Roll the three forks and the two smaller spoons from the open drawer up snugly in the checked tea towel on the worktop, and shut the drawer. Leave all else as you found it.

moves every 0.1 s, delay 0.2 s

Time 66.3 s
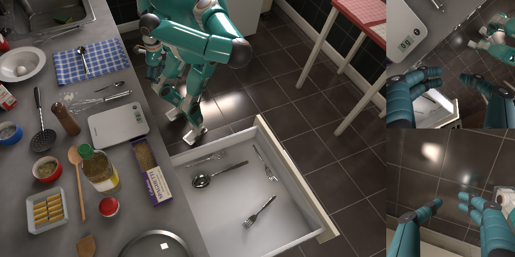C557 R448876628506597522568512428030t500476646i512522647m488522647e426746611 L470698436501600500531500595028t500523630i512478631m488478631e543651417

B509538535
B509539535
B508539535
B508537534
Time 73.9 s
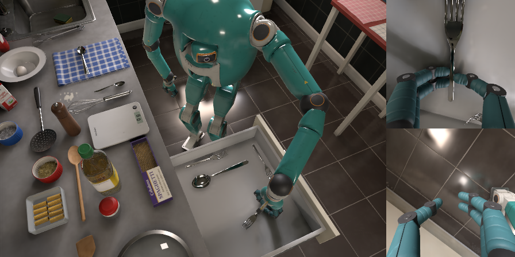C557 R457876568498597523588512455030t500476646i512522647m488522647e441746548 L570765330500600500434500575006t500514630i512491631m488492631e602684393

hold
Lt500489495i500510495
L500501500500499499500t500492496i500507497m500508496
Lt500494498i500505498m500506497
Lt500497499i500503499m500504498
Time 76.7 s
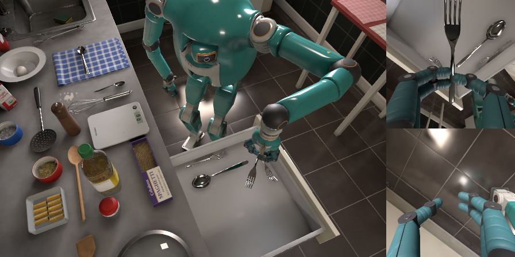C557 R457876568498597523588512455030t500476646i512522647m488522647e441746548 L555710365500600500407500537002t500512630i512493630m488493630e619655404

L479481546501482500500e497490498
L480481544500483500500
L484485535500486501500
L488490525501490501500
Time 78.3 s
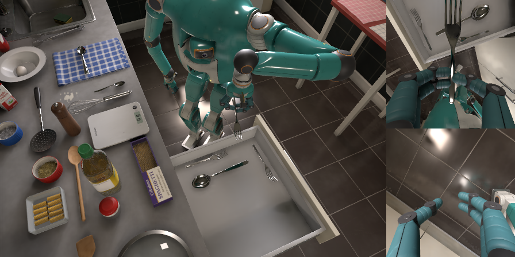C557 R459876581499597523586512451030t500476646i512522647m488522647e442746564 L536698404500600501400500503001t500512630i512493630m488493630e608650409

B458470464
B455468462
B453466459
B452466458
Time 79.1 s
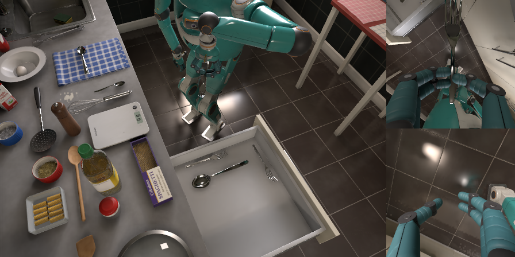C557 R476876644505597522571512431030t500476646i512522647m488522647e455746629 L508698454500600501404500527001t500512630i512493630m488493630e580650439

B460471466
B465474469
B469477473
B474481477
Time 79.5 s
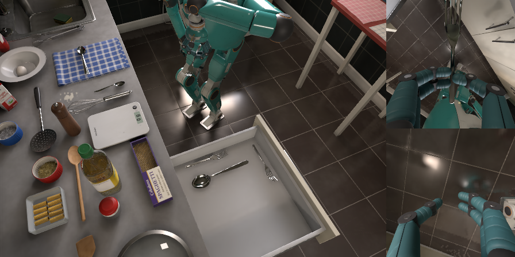C557 R489876670507597521564512424030t500476646i512522647m488522647e466746657 L500698477500600500407500537001t500512630i512493630m488493630e570650455

B481485483
B487490488
B494495494
B502498498
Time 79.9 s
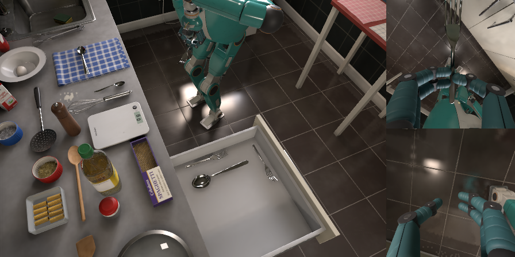C557 R497876683508597521559512420030t500476646i512522647m488522647e473746671 L497698490500600500409500542001t500512630i512493630m488493630e566650464

B514497499
B528494496
B540491494
B550489493
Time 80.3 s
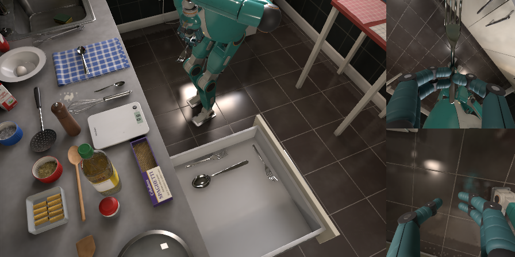C557 R494876682508597521559513420030t500476646i512522647m488522647e468746669 L494698489500600500409500542001t500512630i512493630m488493630e560650461

B556488492
B560487491
B559487492
B555488492
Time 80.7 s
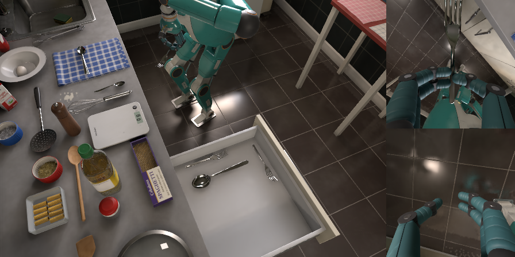C557 R475876673509597521557512419030t500476646i512522647m488522647e448746661 L470698480500600500410500545001t500512630i512493630m488493630e534650451

B549489493
B539492494
B527495496
B513497498
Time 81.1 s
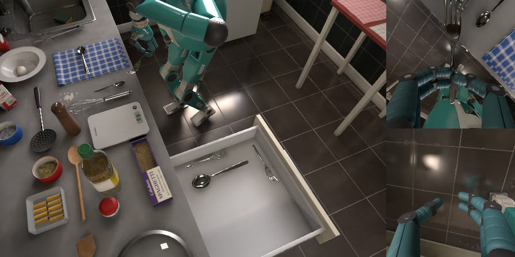C557 R454876665510597521555512418030t500476646i512522647m488522647e429746654 L445698472501600501411500547001t500512630i512493630m488493630e510650442

hold
hold
hold
hold
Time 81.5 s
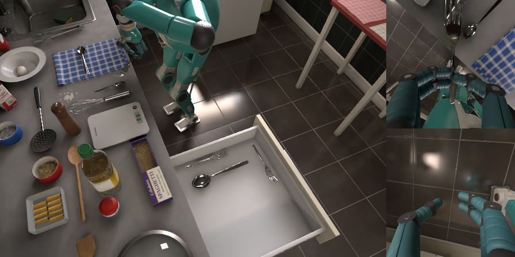C557 R450876663509597521555512417030t500476646i512522647m488522647e426746653 L440698470500600500412500547001t500512630i512493630m488493630e507650441

hold
hold
hold
L490498510500495500500
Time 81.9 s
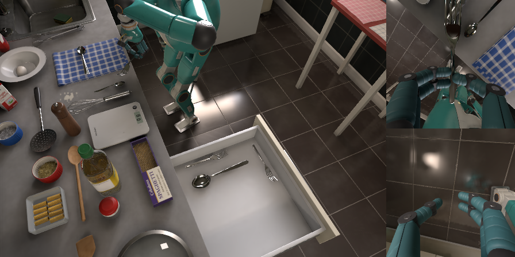C557 R450876663509597521555512417030t500476646i512522647m488522647e426746653 L440698470500600500412500547001t500512630i512493630m488493630e507650441

L477497521499488500500
L464496529498482500500
L455496530498478500500
L449501521498477500500
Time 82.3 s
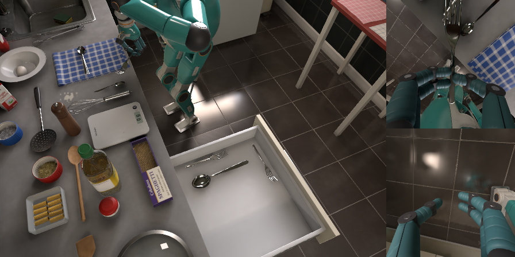C557 R450876663509597521555512417030t500476646i512522647m488522647e426746653 L433698476500600500407501536001t500512630i512493630m488493630e492652439

L444505509498477500500
L442504502498478501500e450502515
L441503500498479501500e453499519
L441502500498481501500e456491523
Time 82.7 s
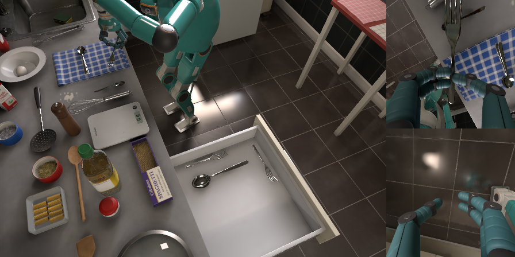C557 R450876663509597521555512417030t500476646i512522647m488522647e426746653 L410698483502600498400502503001t500512630i512493630m488493630e466655444

L442501500498482501500e458489526
L447501500498482502500e462494526
L455504500498484502500
L469510499499491502500
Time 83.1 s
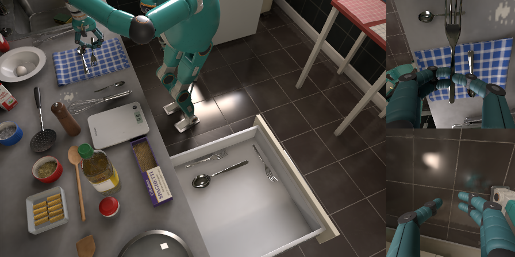C557 R450876663510597521555512417030t500476646i512522647m488522647e426746653 L385699483503600496404502474001t500512630i512493630m488493630e447652455

L483517499499497501500
L494512499
L498504499
hold
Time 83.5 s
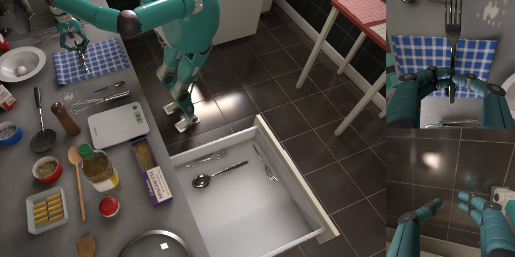C557 R450876663509597521555512417030t500476646i512522647m488522647e426746653 L373704483503600495407501462001t500512630i512493630m488493630e440654460

hold
L496506510
L492512521
L489516527
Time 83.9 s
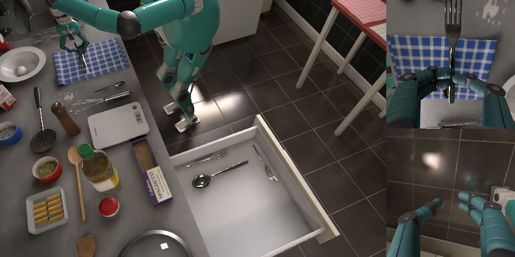C557 R450876663509597521555512417030t500476646i512522647m488522647e426746653 L372706486502600495407500463001t500512630i512493630m488493630e439655461

L488516528500501501500
L489517528
L490516526
L492514520
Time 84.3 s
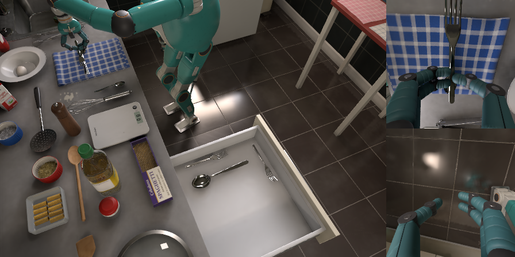C557 R450876663509597521555512417030t500476646i512522647m488522647e426746653 L367712496502600495407500463001t500512630i512493630m488493630e433658467

L495513512
L497512505
L499513502
L500513501
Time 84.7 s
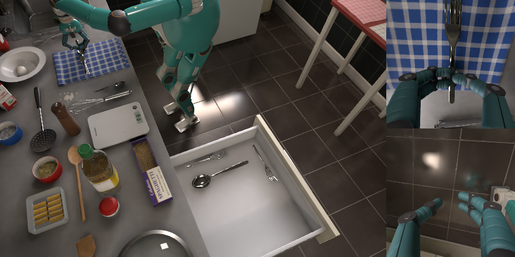C557 R450876663509597521555512417030t500476646i512522647m488522647e426746653 L365719502501600495407500463001t500512630i512493630m488493630e429661471

L500512501
L500507500
hold
hold
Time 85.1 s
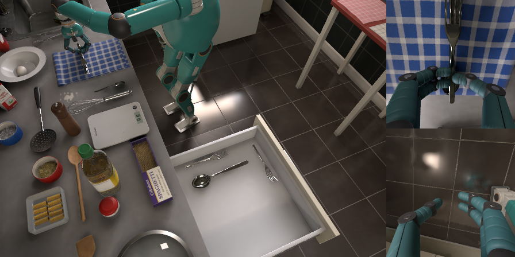C557 R450876663509597521555512417030t500476646i512522647m488522647e426746653 L365723503502600495407500463001t500512630i512493630m488493630e429664471

hold
Li500502499m500501500
Lt500499500i500501500
Lt500501500i500499500m500499500
Lt500503500i500498500m500498500
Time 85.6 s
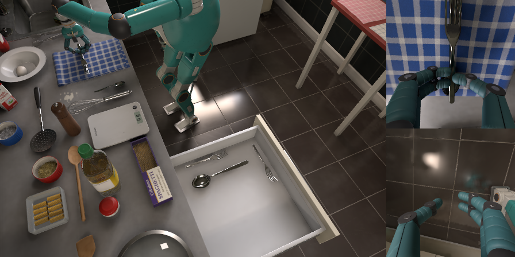C557 R450876663509597521555512417030t500476646i512522647m488522647e426746653 L365723503501600495407500463002t500512630i512493631m488493631e429664471

Lt500504500i500496500m500496500
Lt500505500i500495500m500495500
Lt500504500i500493500m500493500
Lt500502500m500494500
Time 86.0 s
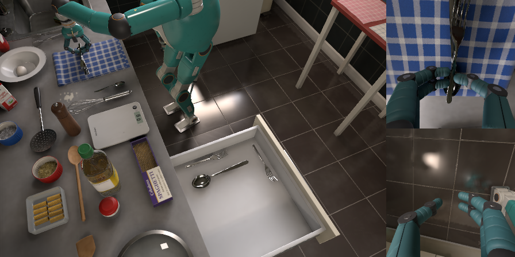C557 R450876663509597521555512417030t500476646i512522647m488522647e426746653 L365723503501600495407500463010t500516630i512489631m488489630e429664471

hold
hold
hold
hold
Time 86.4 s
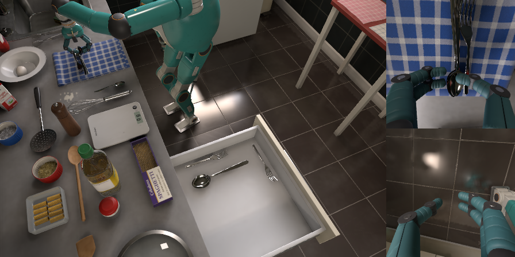C557 R450876663509597521555512417030t500476646i512522647m488522647e426746653 L365723503501600495407500463016t500518630i512485631m488484631e429664471

hold
hold
hold
hold
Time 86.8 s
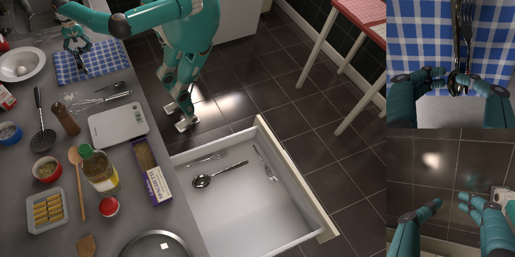C557 R450876663509597521555512417030t500476646i512522647m488522647e426746653 L365723503501600495407500463016t500518630i512484631m488484631e429664471

L500499500
L500491500
L500481500t500503500i500496500m500497500
L500474500t500506500i500494500m500494500
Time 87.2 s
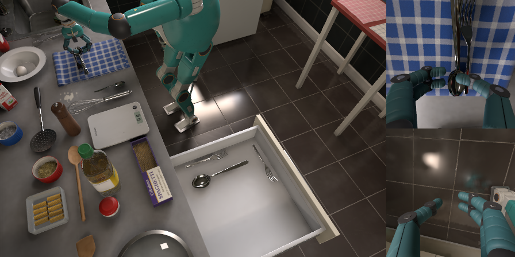C557 R450876663509597521555512417030t500476646i512522647m488522647e426746653 L365721503502600495407500463016t500518630i512484631m488484631e429663471

L503470500t500503500i500497500m500497500
L514467502501497500500t500509500i500490500m500490500
L529466504501494500500t500514503i500484506m500484506
L545468504501492500500t500517510i500480514m500480514
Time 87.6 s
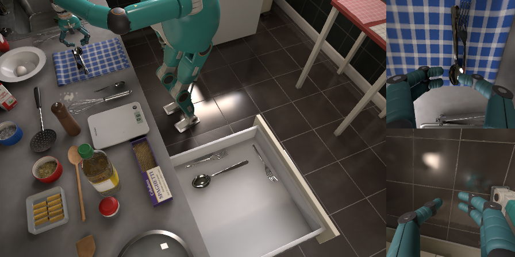C557 R450876663509597521555512417030t500476646i512522647m488522647e426746653 L369707503501600496408500461031t500525630i512477631m488477631e431657470

L555471503501490501500t500526515i500477514m500477514
L561479495501489501500t500528512i500472509m500472509
L564488486502488500500t500528506i500476504m500476504
L564497477502488499500t500520502i500477501m500477501
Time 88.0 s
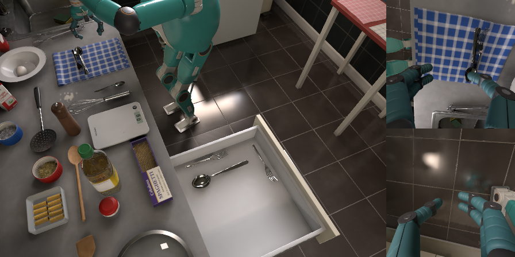C557 R450876663509597521555512417030t500476646i512522647m488522647e426746653 L390696504500600496414498449083t500551644i512451646m488451646e444650458

L562502470502489499500t500514500e562495468
L559504465502489499500t500509499i500491499m500491499e568496473
L556505461501488500500m500496500
L551505457501489500500i500498500
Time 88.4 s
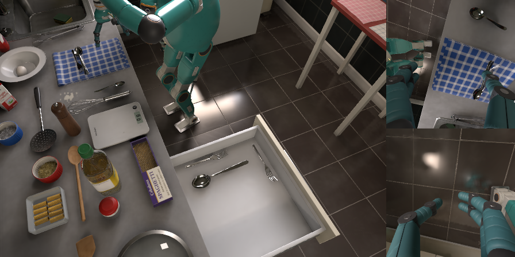C557 R450876663509597521555512417030t500476646i512522647m488522647e426746653 L417696492500600499424499435126t500573646i512428647m488428647e471648444

L545504455501490499500
L533503462501492499500
L521502472501494499500
L509501486
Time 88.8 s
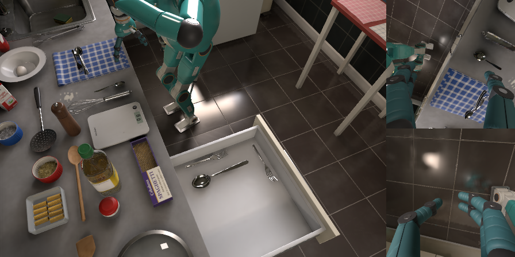C557 R450876663509597521555512417030t500476646i512522647m488522647e426746653 L436698474500600500434500425126t500575645i512426646m488425647e501648441

L502500495
hold
L500500500
L500500500500499500500
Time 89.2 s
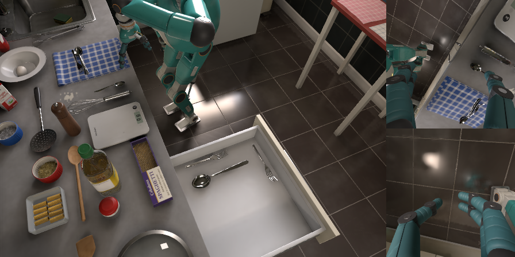C557 R450876663509597521555512417030t500476646i512522647m488522647e426746653 L438698470500600500436501423126t500576645i512426647m488426647e506647441

B500503503
B501508507
B503513512
B504519517
B505524522
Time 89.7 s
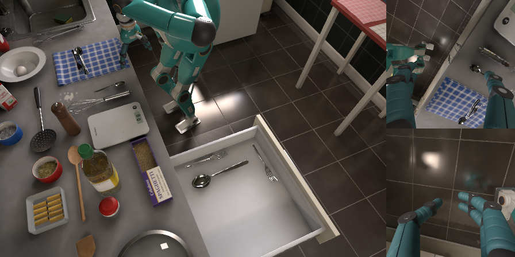C557 R450876661509597521556512418030t500476646i512522647m488522647e426746649 L440698468500600500438500422126t500576645i512426647m488426647e509647439

B506528525
B507531528
B507533531
B507535533
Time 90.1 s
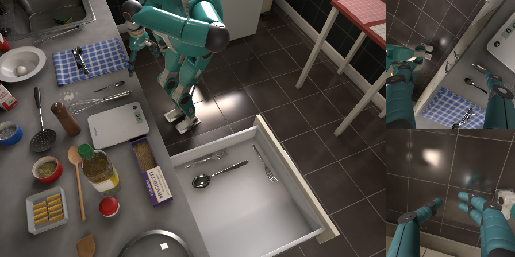C557 R448876647507597521562512423030t500476646i512522647m488522647e425746634 L454698454500600500444500417126t500576645i512426647m488426647e524647431

B507536534
L501500500 B507536533
B507536533
B507534531
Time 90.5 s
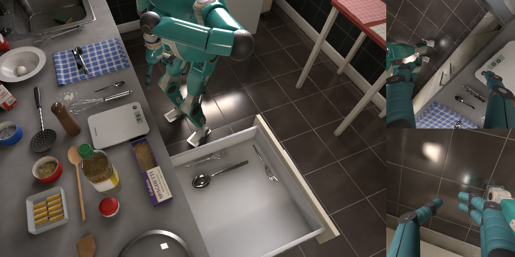C557 R447876631505597522569512429030t500476646i512522647m488522647e425746614 L470698439500600501452501412126t500576645i512426647m488426647e544647422

B507531529
B506528526
B505524523
B504520518
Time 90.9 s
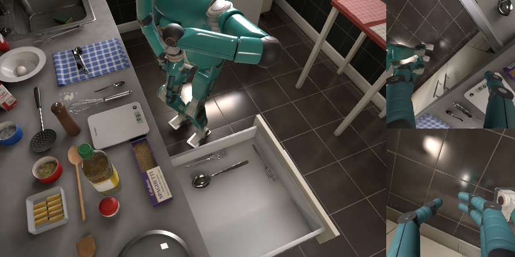C557 R448876614503597523575512435030t500476646i512522647m488522647e428746596 L488698426500600501460501408126t500576645i512426647m488426647e563647416

B503515514
B502509509
hold
hold
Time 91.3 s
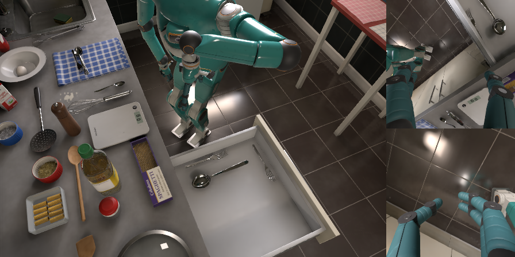C557 R449875605502597523578513439030t500476646i512522647m488522647e429746587 L499698419500600501465501406126t500576645i512426647m488426647e573647413

hold
hold
hold
hold
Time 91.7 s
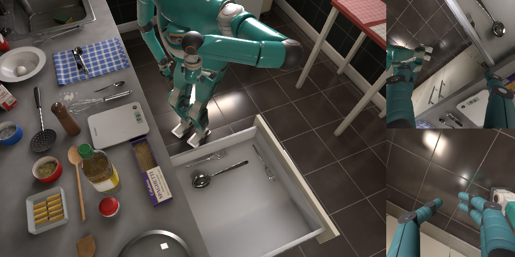C557 R449876605502597523579512439030t500476646i512522647m488522647e429746587 L499698419500600501465501406126t500576645i512426647m488426647e573647413

hold
L502507489500496500500
L505516475500492500500
L509525461500488500500
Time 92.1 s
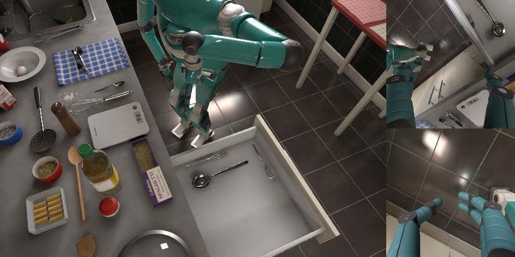C557 R449876605502597523579512439030t500476646i512522647m488522647e429746587 L500698419500600500466500406126t500576645i512426647m488426647e573648413

L511531452500485500500
L512534448499483500500
L511535446499482500500
L511536445499482500500
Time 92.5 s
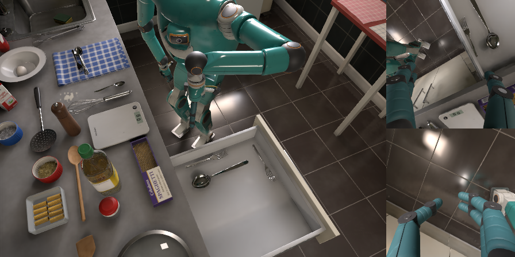C557 R449876605502597523579512439030t500476646i512522647m488522647e429746587 L503710401500600501485501401126t500575645i512426647m488426647e576652414

L511536445499482500500
L511535447499482500500
L511532451499484500500
L508526461499487500500
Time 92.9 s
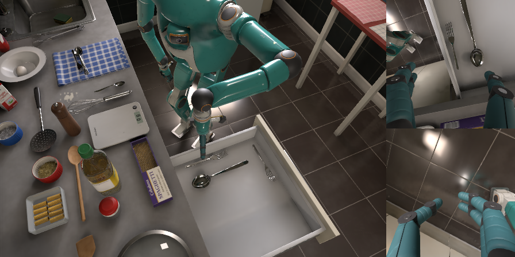C557 R449876605502597523579512439030t500476646i512522647m488522647e429746587 L508725377500600501512501401126t500575645i512426647m488426647e572659410

L505517473498491500500e488507494
L502508486
L500502496499499500500
hold
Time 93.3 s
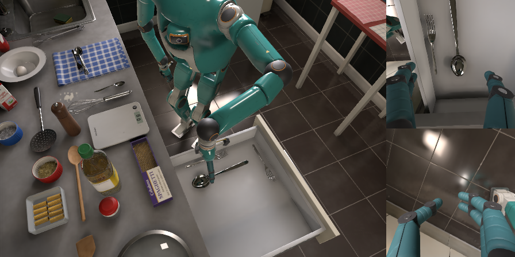C557 R449876605502597523579512439030t500476646i512522647m488522647e429746587 L512735362500600500529500404126t500575645i512426647m488426647e567663408

L500500500
L501501499
L507507494499498500500
L515514489498497499500
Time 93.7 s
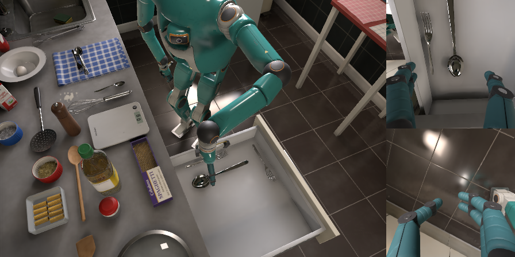C557 R449876605502597523579512439030t500476646i512522647m488522647e429746587 L512735361500600500529500404126t500575645i512426647m488426647e567663408

L522519485498497499500
L526522482498497499500
L524523483497496499500
L520523486497497500500
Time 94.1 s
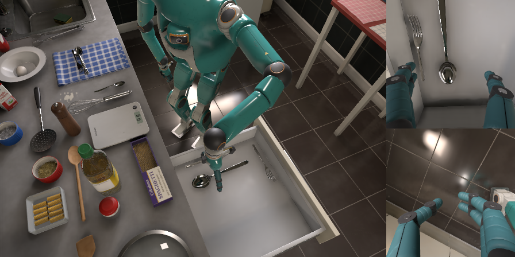C557 R449876605502597523579512439030t500476646i512522647m488522647e429746587 L520743355501600497534497406126t500575645i512426647m488426647e569666408

L513523490498498500500
L507523494
L503522496
L502518495
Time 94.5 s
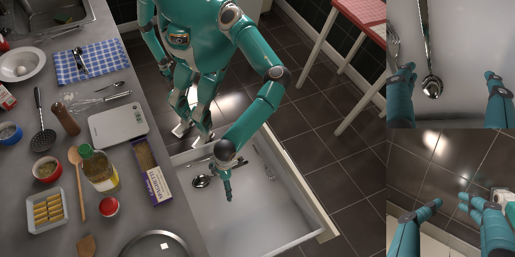C557 R449876605502597523579512439030t500476646i512522647m488522647e429746587 L527753350502600495537495407126t500575645i512426647m488426647e569671408

L503511493
L504504490500500500500
L504500489
L504500489
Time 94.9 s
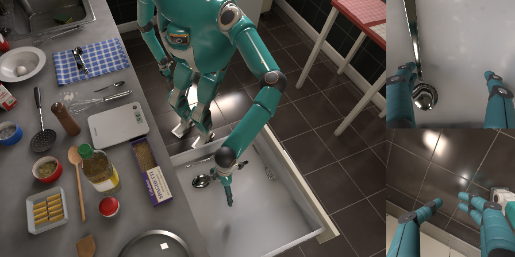C557 R449876605502597523579512439030t500476646i512522647m488522647e429746587 L528758347502600495537494407126t500575645i512426647m488426647e566674407

L504500489
L503498491
L501490498
L498483506
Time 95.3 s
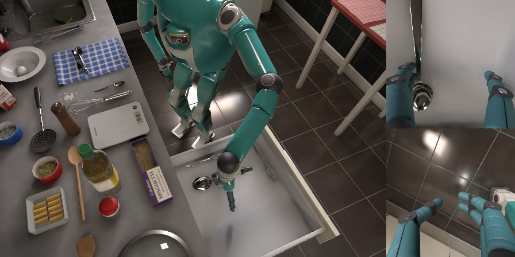C557 R449876605502597523579512439030t500476646i512522647m488522647e429746587 L530757342502600495537495407126t500575645i512426647m488425647e563676407

L494482515
L491486522
L488493528
L486498532
